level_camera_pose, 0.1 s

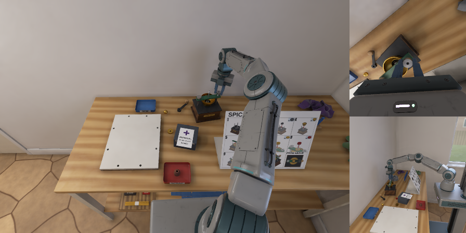R 254 631 745, 0 100 0, 90 0 -44, 24. Base. Head -3 49. Camera 801, 0 75 66, 100 0 0
R564658436500600500590500456024 B500500500 E500500

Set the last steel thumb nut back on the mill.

R564660436500600500590500456014
